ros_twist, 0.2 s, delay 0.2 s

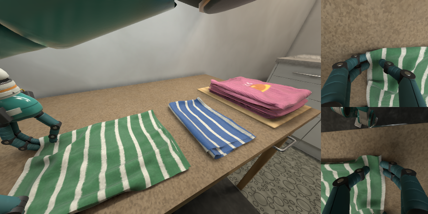R 235 253 818, 3 -4 -100, -40 91 -5, 27, tips 0 -20 145, 12 20 146, -12 27 147. L 414 340 818, 3 -4 -100, 40 -92 5, 22, tips 0 18 145, 12 -22 147, -12 -19 147. Base. Head 0 32. Camera 197 0 1066, 85 0 -52, 0 -100 0

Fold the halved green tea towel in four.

right_twist: {linear: {x: 0.003, y: -0.014, z: 0.001}, angular: {x: 0.00, y: 0.00, z: 0.00}}
right_gripper: {position: 0.012}
right_thumb: {thumb_x: 0.000, thumb_y: 0.014, thumb_z: 0.000}
right_index: {index_x: 0.000, index_y: -0.013, index_z: 0.000}
right_middle: {middle_x: 0.000, middle_y: -0.012, middle_z: -0.003}
left_twist: {linear: {x: 0.007, y: -0.011, z: 0.002}, angular: {x: 0.00, y: 0.00, z: 0.00}}
left_gripper: {position: 0.008}
left_thumb: {thumb_x: 0.000, thumb_y: -0.012, thumb_z: 0.000}
left_index: {index_x: 0.000, index_y: 0.005, index_z: 0.002}
left_middle: {middle_x: 0.000, middle_y: 0.012, middle_z: 0.001}
cmd_vel: {linear: {x: 0.000, y: 0.000}, angular: {z: 0.00}}
head: {pan: 0.00, tilt: 0.00}
